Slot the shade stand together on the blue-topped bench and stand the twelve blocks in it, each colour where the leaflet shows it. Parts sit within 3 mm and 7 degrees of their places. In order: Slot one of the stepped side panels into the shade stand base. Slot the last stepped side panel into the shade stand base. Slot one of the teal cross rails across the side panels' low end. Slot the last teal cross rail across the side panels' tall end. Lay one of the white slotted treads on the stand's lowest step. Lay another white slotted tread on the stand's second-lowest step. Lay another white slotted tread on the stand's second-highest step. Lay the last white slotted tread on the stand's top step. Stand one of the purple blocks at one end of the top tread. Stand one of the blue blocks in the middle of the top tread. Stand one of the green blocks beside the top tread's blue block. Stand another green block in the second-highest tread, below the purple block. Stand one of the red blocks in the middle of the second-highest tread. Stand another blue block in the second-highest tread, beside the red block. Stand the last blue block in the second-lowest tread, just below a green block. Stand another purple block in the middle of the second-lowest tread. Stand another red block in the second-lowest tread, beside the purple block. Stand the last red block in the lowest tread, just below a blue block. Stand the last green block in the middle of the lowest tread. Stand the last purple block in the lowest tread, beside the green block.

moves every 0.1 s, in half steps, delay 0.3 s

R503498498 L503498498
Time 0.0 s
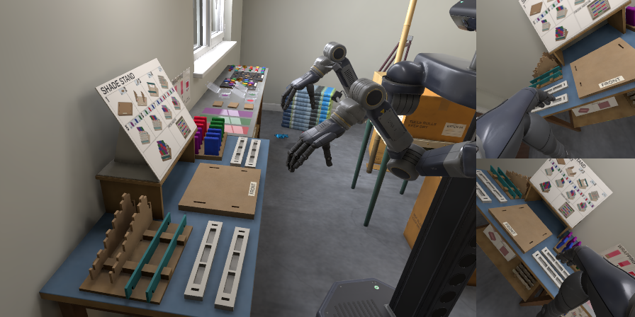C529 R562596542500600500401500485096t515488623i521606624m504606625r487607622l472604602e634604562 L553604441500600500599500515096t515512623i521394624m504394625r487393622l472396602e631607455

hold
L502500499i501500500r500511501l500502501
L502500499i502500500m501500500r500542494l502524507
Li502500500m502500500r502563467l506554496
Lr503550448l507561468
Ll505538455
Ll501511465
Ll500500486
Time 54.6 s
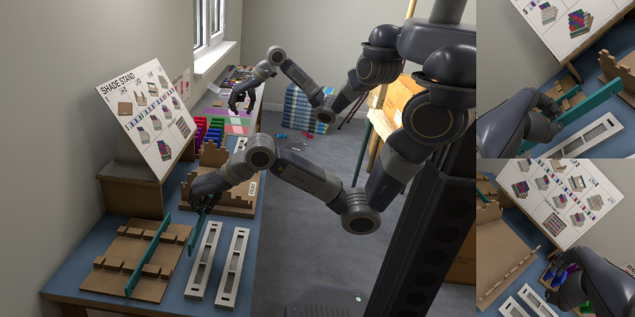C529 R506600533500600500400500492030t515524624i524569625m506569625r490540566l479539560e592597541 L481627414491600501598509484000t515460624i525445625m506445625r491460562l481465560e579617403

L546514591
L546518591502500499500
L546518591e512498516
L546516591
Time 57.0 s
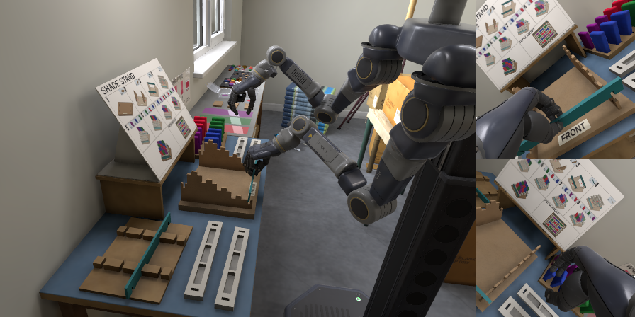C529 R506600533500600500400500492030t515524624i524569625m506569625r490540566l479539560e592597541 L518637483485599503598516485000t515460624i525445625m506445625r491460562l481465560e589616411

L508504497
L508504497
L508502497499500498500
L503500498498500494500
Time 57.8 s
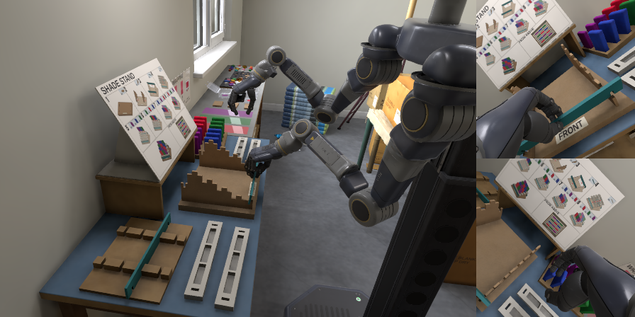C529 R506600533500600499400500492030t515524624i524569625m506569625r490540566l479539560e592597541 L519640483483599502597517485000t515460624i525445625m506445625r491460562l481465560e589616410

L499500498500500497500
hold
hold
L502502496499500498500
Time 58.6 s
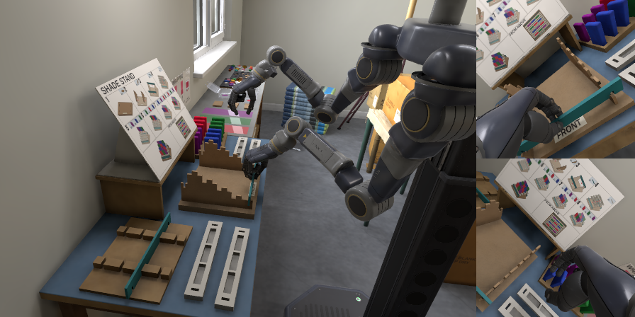C529 R506600533500600500400500492030t515524624i524569625m506569625r490540566l479539560e592597541 L518642483493600500599507485000t515460624i525445625m506446625r491460562l481465560e588614414

L500500487
L501504492
L502508499
L502508503
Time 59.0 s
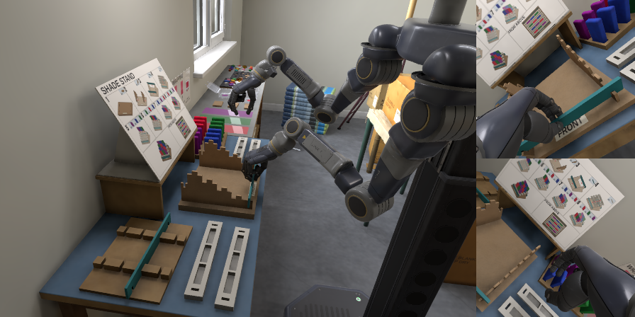C529 R506600533500600500400500492030t515524624i524569625m506569625r490540566l479539560e592597541 L517642482493600499599506485000t515460624i525445625m506445625r491460562l481465560e588615413

L503508508
L503510510
L503510508e506496511
L504510502
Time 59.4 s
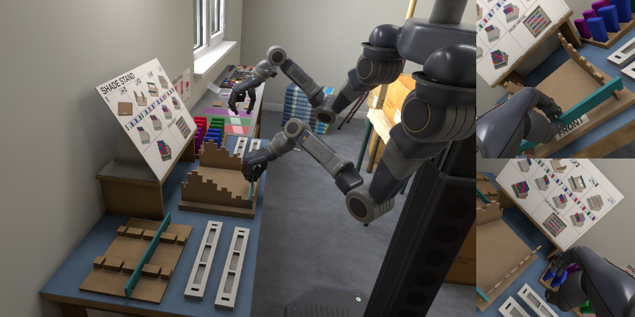C529 R506600533500600500400500492030t515524624i524569625m506569625r490540566l479539560e592597541 L517643481493600500599507485000t515460624i525445625m506446625r491460562l481465560e588615413

L504512499503500500500
L501506494503500500500
L501500492503500500500
L502502493503500500500
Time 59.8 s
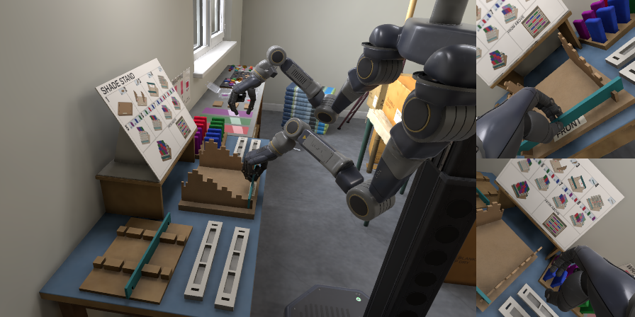C529 R506600533500600500400500492030t515524624i524569625m506569625r490540566l479539560e592597541 L518644482493600500599506485000t515460624i525445625m506445625r491460562l481465560e589614414

L502506496
L502508499
L500508497
hold
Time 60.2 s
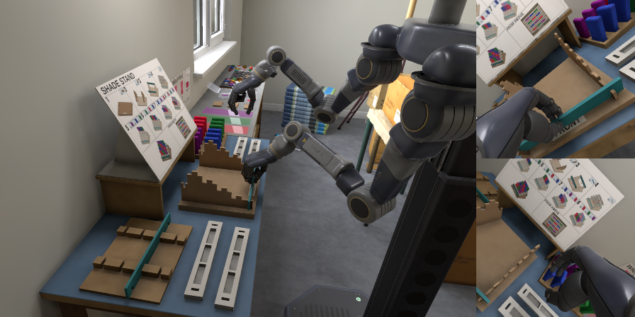C529 R506600533500600500400500492030t515524624i524569625m506569625r490540566l479539560e592597541 L518645482493600501599507485000t515460624i525445625m506446625r491460562l481465560e589615412

hold
L510500497
L519500495
L526500495
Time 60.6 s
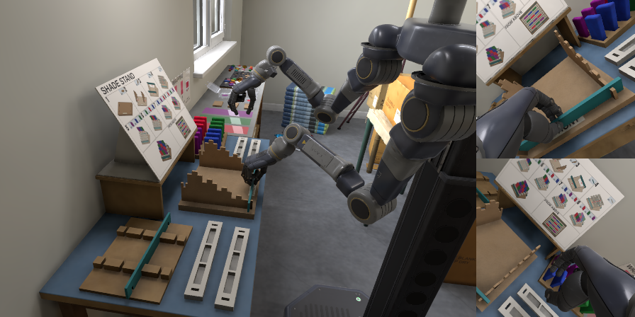C529 R506600533500600500400500492030t515524624i524569625m506569625r490540566l479539560e592597541 L518647482493600502599507485000t515460624i525445625m506446625r491460562l481465560e589615412

L532500495
L535500496
L533500497
L522500498
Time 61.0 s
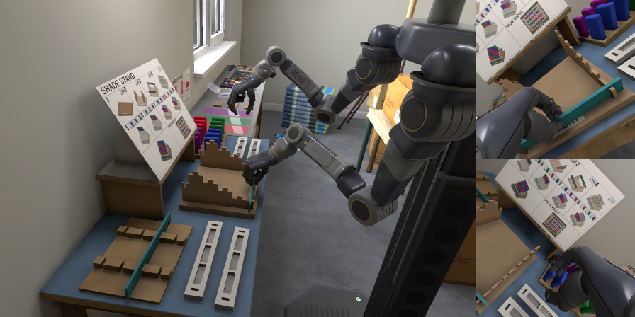C529 R506600533500600500400500492030t515524624i524569625m506569625r490540566l479539560e592597541 L519647481493600502599507485000t515458623i525444626m506444626r491460562l481465560e590616410

L510500500
hold
hold
Lt504470484i495516493m499518490l500500501
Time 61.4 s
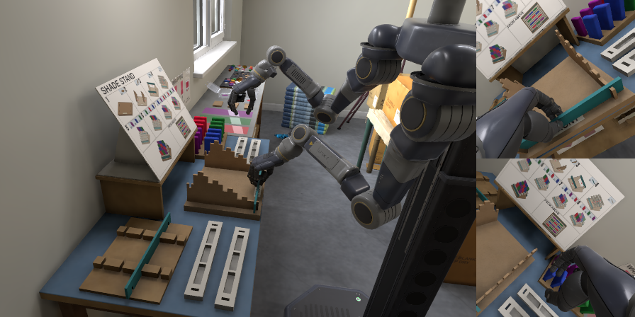C529 R506600533500600500400500492030t515524624i524569625m506569625r490540566l479539560e592597541 L523647481493600502599507486000t515458623i525444626m506444626r491460562l481465560e591617408

Lt501489496i498506498m499506497l500500501
Lt500501500i500499500m501499500l501500500
Lt501502500i501498500m503498500l501500500
Lt501503500i501497500m501498500
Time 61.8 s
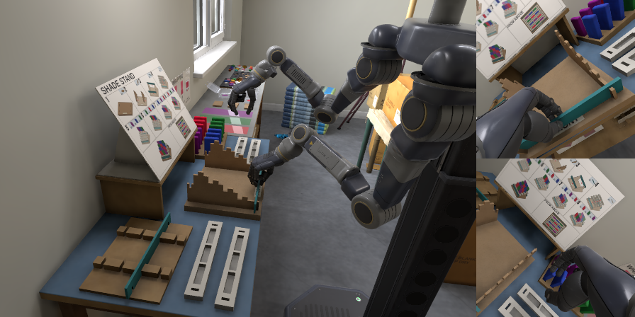C529 R506600533500600500400500492030t515524624i524569625m506569625r490540566l479539560e592597541 L523647481493600502599507485000t515458623i524444626m504443626r491460562l481465560e591616408

Lt500504500i500497499m500497499
Lt500513501i499490499m500490499r500500502l500499500
Lt500514501i499487499m500487499
Li499492500m500492500r499500503l499497498
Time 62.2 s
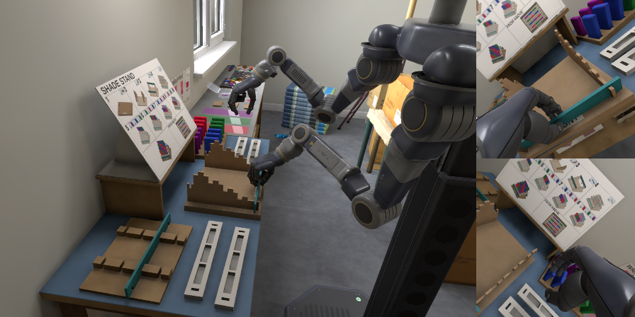C529 R506600533500600500400500492030t515524624i524569625m506569625r490540566l479539560e592597541 L524647481493600502599507485007t516461624i526439626m506439627r491460561l481466560e591616408

Lt500506500i499498500m500498500l499497499
Lr500500502l499498499
Lr500500502l500499500
Ll500499500
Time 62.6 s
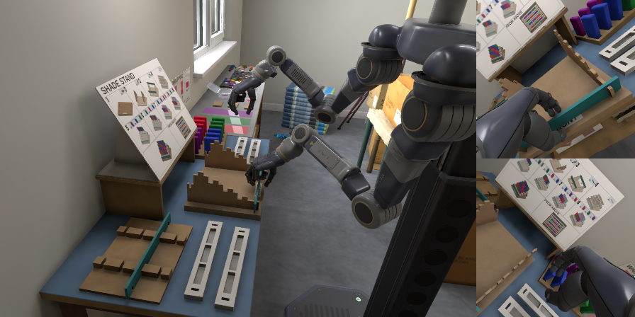C529 R506600533500600500400500492030t515524624i524569625m506569625r490540566l479539560e592597541 L524647481493600502599507485032t515475625i525428625m506428626r490460564l480463559e591616408

hold
L502494499l500499501
L502478499
L499462496
L491452479
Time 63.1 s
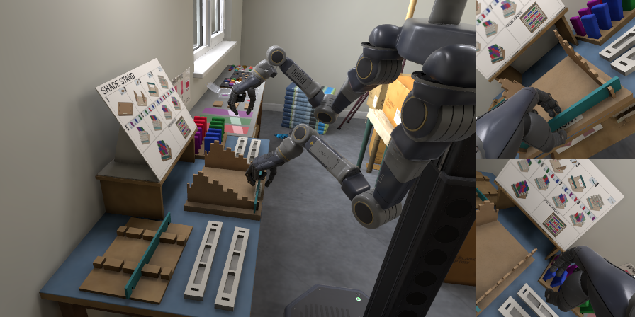C529 R506600533500600500400500492030t515524624i524569625m506569625r490540566l479539560e592597541 L524647481493600502599507485032t515476624i524429625m506429625r490460566l479462559e591616408

L480450462
L465454439
L453462420
L446468415
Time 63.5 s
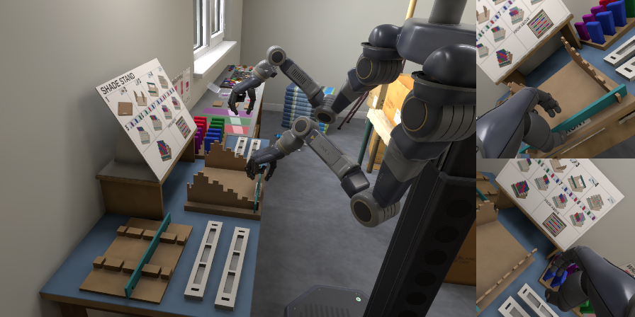C529 R506600533500600499400500492030t515524624i524569625m506569625r490540566l479539560e592597541 L523640479493600502599507485032t515476624i524429625m506429625r490460566l479461560e590616409

L444472415
L439480416500500503500
L437488420
L433498421
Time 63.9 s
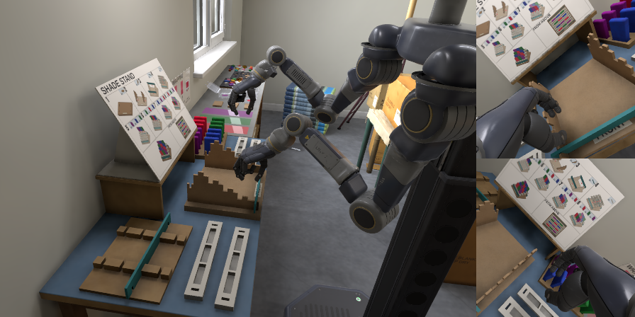C529 R506600533500600500400500492030t515524624i524569625m506569625r490540566l479539560e592597541 L511630462493600502599507485032t515476624i524429625m506429625r490460566l479461560e589617406

L428506424
L426514428e477494513
L426518431e472492517
L426522431500502503500
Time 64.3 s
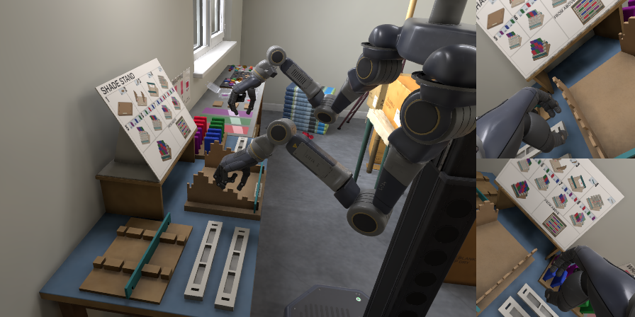C529 R506600533500600500400500492030t515524624i524569625m506569625r490540566l479539560e592597541 L496629445493600502599508485032t515476624i524429625m506429625r490460566l479461560e585617404

L426522431
L424522432
L424524432
L424522432
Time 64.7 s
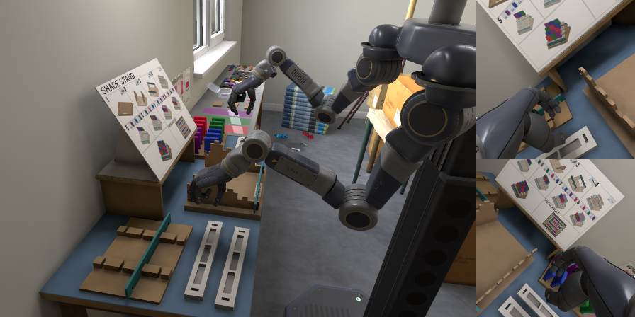C529 R506600533500600499400500492030t515524624i524569625m506569625r490540566l479539560e592597541 L479633430492600501598508484032t515476624i524429625m506429625r490460566l479461560e579616407

L424520432
L424518435
L428518440500500503500
L446520453
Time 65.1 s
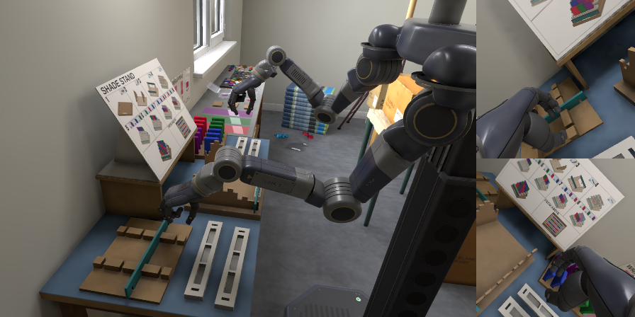C529 R506600533500600500400500492030t515524624i524569625m506569625r490540566l479539560e592597541 L462638415492600502598508484032t515476624i524429625m506429625r490460566l479461560e567612408

L469520471
L487512487
hold
hold
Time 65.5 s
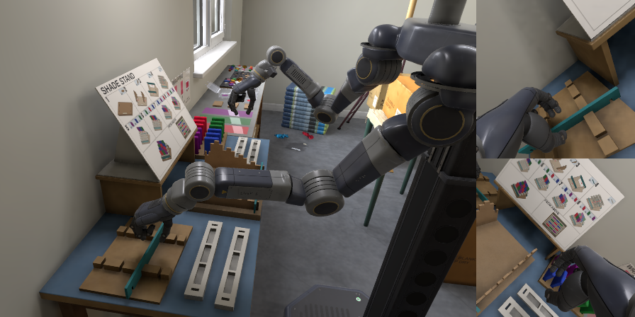C529 R506600533500600500400500492030t515524624i524569625m506569625r490540566l479539560e592597541 L447643404492600502598508484032t515476624i524429625m506429625r490460566l479461560e554606406

hold
hold
hold
L502508499t500495500i500505500m500505500
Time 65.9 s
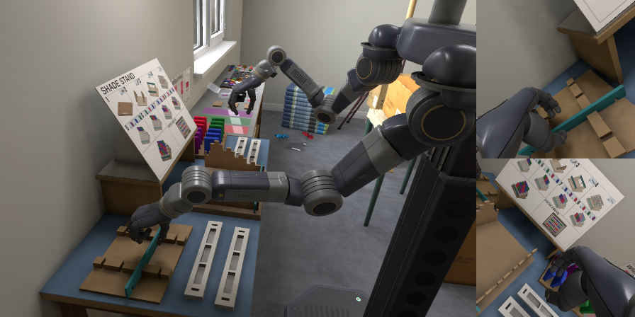C529 R506600533500600500400500492030t515524624i524569625m506569625r490540566l479539560e592597541 L446644403491600501598509484032t515476624i524429625m506429625r490460566l479461560e552605406

L501516502
L501522502t500495500i500505500m500505500
L502524499t500496500i500505500m500505500
L500522497t500496500i500505500m500505500
L502514499t500496500i500505500m500506500
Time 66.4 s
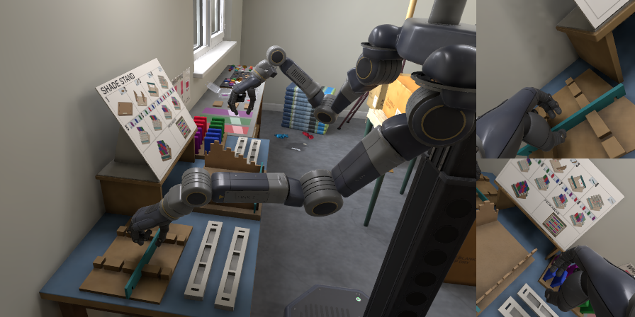C529 R506600533500600500400500492030t515524624i524569625m506569625r490540566l479539560e592597541 L446646403491600501598509484025t515473624i524433625m506433626r490460566l479461560e553605405

L502506499t500496500i500505500m500506500
Lt500496500i500505500m500506500
Lt499496500i500505500m500506500
Lt499495500i500505500m500506500
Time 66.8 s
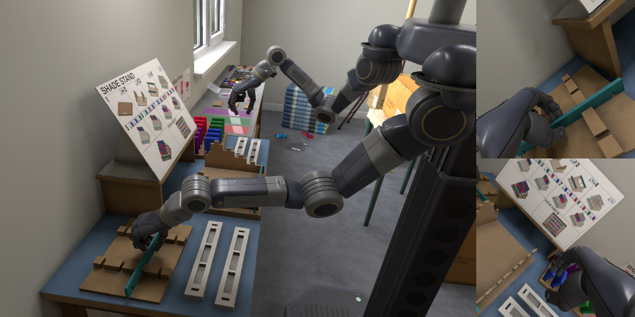C529 R506600533500600500400500492030t515524624i524569625m506569625r490540566l479539560e592597541 L446651403491600501598509484014t515468624i524439625m506439626r490460566l479461560e553606405

Lt500495500i500506500m500505500
Lt501492497i499504498m500505497
Lt503476490i497511495m499512493r500500497l500500498
Lt505462479i495517491m498519488l501500497
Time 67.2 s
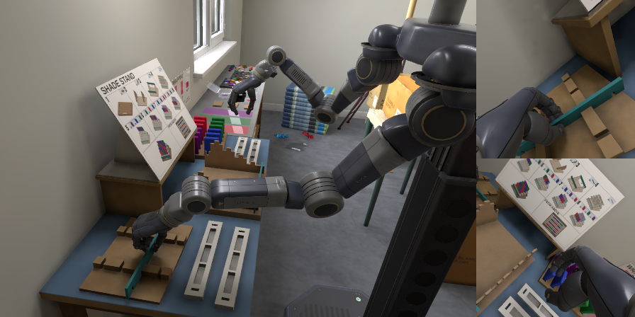C529 R506600533500600500400500492030t515524624i524569625m506569625r490540566l479539560e592597541 L446651403491600501598509484004t515464625i524445626m506445626r490460566l479461560e553606405

L503498498t506459476i495519490m498520487r500500497
Lt506459476i494520490m498522486r500500497l501499497
Ll503503502
Lt506460476m498522486l502503502
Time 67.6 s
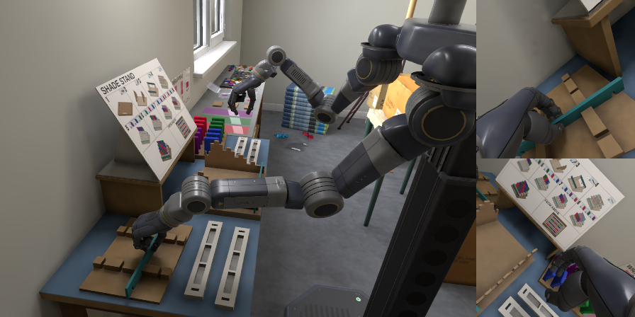C529 R506600533500600500400500492030t515524624i524569625m506569625r490540566l479539560e592597541 L446651403491600501598509484000t515462624i524447625m507447626r490460564l479461558e553606405

hold
Ll502502503
Li493521489
hold
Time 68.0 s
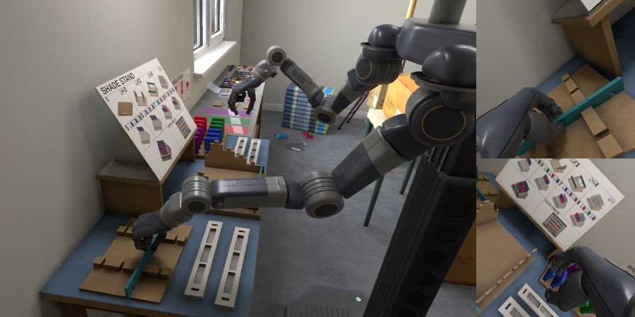C529 R506600533500600500400500492030t515524624i524569625m506569625r490540566l479539560e592597541 L446651403491600501598509484000t515461624i525447625m506447626r490460562l480464558e553606405

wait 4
L502482499
L503464500
L506450508e497492515
L512444519
L522436541
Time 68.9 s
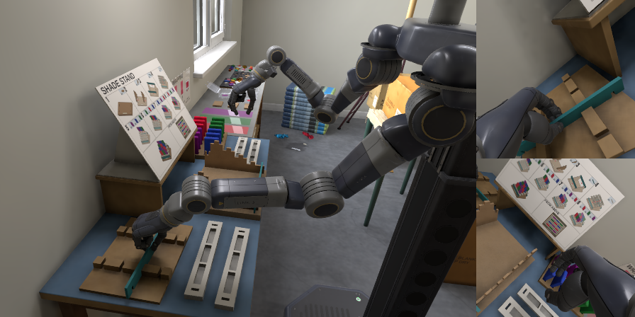C529 R506600533500600500400500492030t515524624i524569625m506569625r490540566l479539560e592597541 L446650403491600501598509484000t515461624i524447625m506447626r490460562l481465560e553606405

L531432562
L532430574
L533432578
L531434582
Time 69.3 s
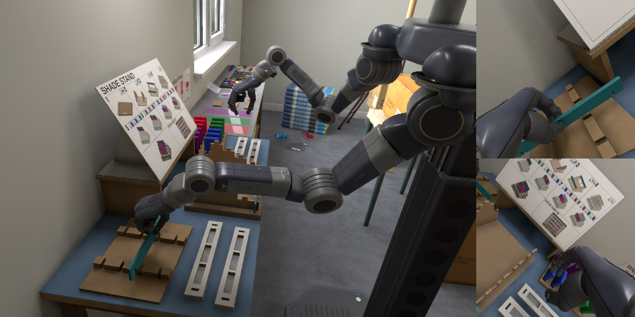C529 R506600533500600500400500492030t515524624i524569625m506569625r490540566l479539560e592597541 L448639407491600501598509484000t515461624i524447625m506447626r490460562l481465560e554605409

L528442587
L525458594e506482541
L525474600e511482540
L523488604502502499500e510482535
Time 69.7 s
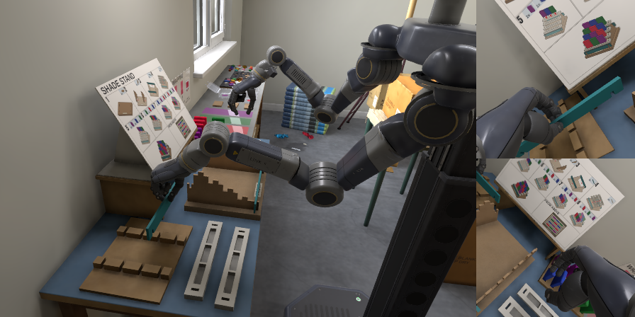C529 R506600533500600500400500492030t515524624i524569625m506569625r490540566l479539560e592597541 L455625423491600501598509484000t515461624i524447625m506447626r490460562l481465560e557604415

L517496606
L510498607
L507496606
L507498606
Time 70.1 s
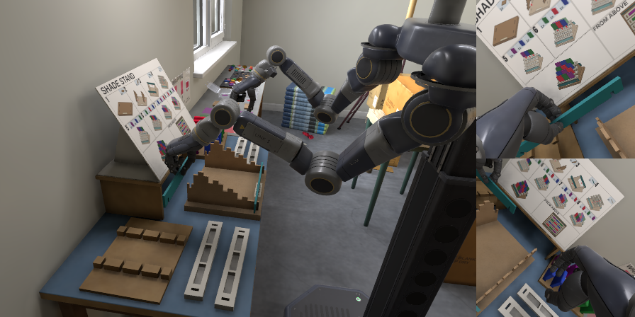C529 R506600533500600500400500492030t515524624i524569625m506569625r490540566l479539560e592597541 L461617448491600502598509483000t515461624i524447625m506447626r490460562l481465560e559600423

L510504604
L525518594
L538532574
L533540545
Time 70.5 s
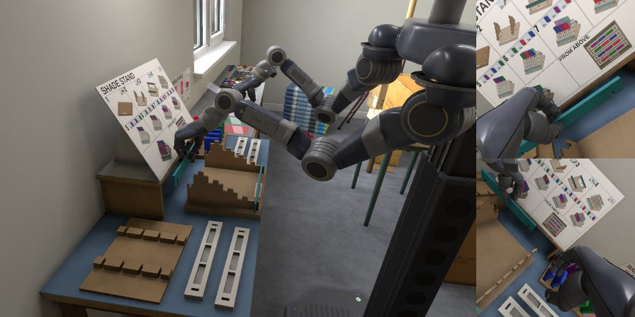C529 R506600533500600500400500492030t515524624i524569625m506569625r490540566l479539560e592597541 L463617472492600502598509483000t515461624i524447625m506447626r490460562l481465560e558594431

L521538517
L508522501
L503506498
hold
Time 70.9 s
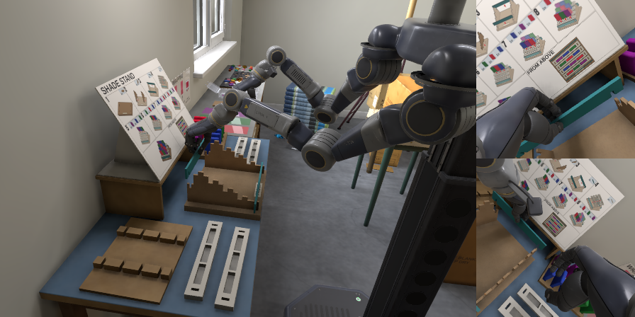C529 R506600533500600499400500492030t515524624i524569625m506569625r490540566l479539560e592597541 L469623489491600502598509483000t515461624i524446625m506447626r490460562l481465560e560591435

hold
L503500498501500504500
L504506499502500509500
L504510499501500512500
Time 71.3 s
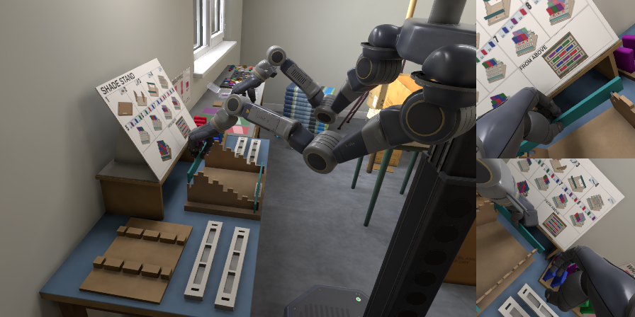C529 R506600533500600500400500492030t515524624i524569625m506569625r490540566l479539560e592597541 L470626490491600502598509483000t515461624i524446625m506447626r490460562l481465560e560592434

L503510500501500512500
L504508502501500512500
L504508502502500509500
L503506500502500506500
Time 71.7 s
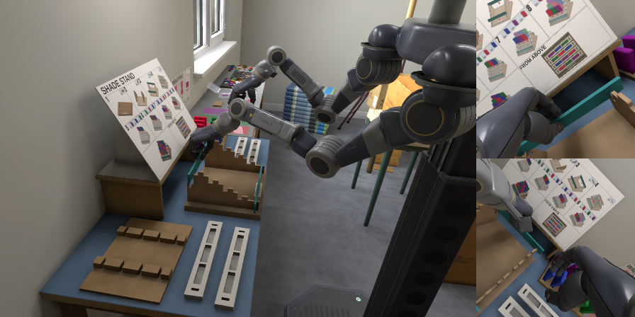C529 R506600533500600500400500492030t515524624i524569625m506569625r490540566l479539560e592597541 L470628490486599503598514483000t515461624i524446625m506447626r490460562l481465560e562594433

L503506498
L505504496
L506502495
L509502495
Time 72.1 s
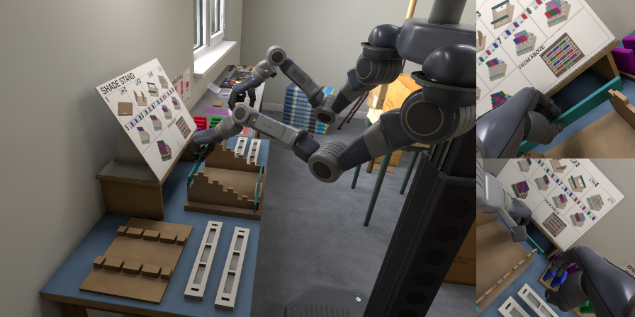C529 R506600533500600500400500492030t515524624i524569625m506569625r490540566l479539560e592597541 L470630491479598504596521483000t515461624i524446625m506447626r490460562l481465560e564597431

L508502497499500498500
L503502498498500494500
L499504498499500488500
L494508499497500487500
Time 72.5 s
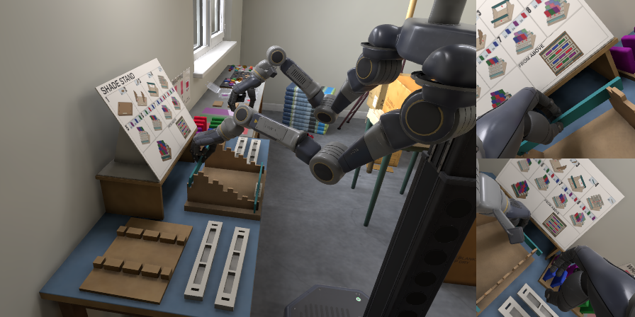C529 R506600533500600500400500492030t515524624i524569625m506569625r490540566l479539560e592597541 L471631490479598504596521483000t515461624i524446625m506447626r490460562l481465560e565598431

L494508499496500488500
L496502498498500491500
hold
hold
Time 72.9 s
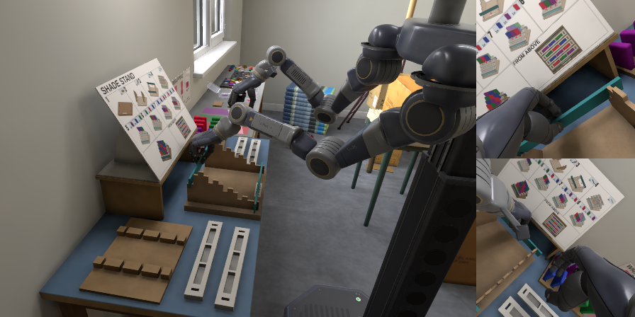C529 R506600533500600500400500492030t515524624i524569625m506569625r490540566l479539560e592597541 L470632490487599502598513483000t515461624i524447625m506447626r490460562l481465560e562595432

hold
L503498498
hold
L502502499497500500500
L500506497
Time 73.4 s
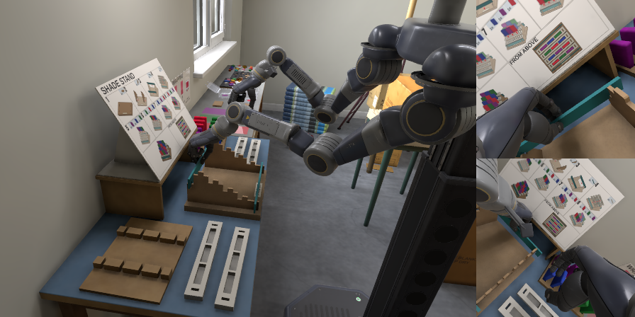C529 R506600533500600500400500492030t515524624i524569625m506569625r490540566l479539560e592597541 L470633490490599501598510483000t515461624i524447625m506447626r490460562l481465560e560593433

L499504493
L501500489
L500498487
L501500489
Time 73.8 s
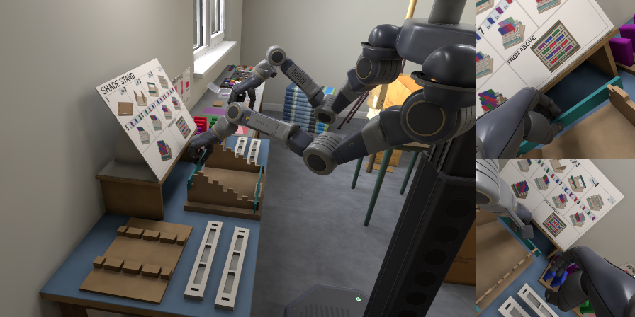C529 R506600533500600500400500492030t515524624i524569625m506569625r490540566l479539560e592597541 L470634490490599500598510483000t515461624i524447625m506447626r490460562l481465560e560592434

L502504493
L502506499
L502504503
L502502506
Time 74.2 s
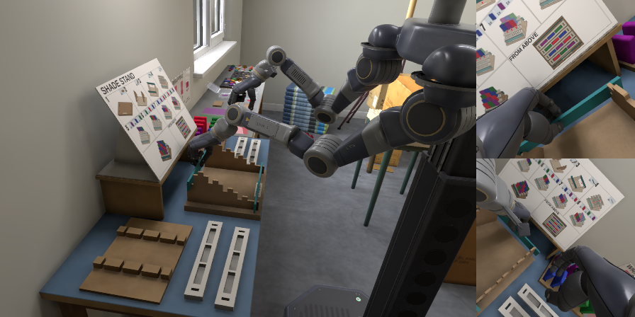C529 R506600533500600500400500492030t515524624i524569625m506569625r490540566l479539560e592597541 L469634488490600500598510483000t515461624i524446625m506447626r490460562l481465560e561594433

L503500508
L502498506502500499500
L503500500
L502502493503500500500
